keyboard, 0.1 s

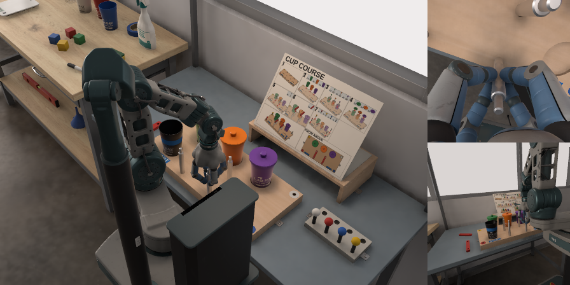R -19 1142 1058, 0 100 0, 33 0 -94, 13, tips 0 -16 156, 15 0 156, 0 16 156, -16 0 157. Base. Camera 1226, 0 68 74, 100 0 0

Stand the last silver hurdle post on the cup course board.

> f2 x13
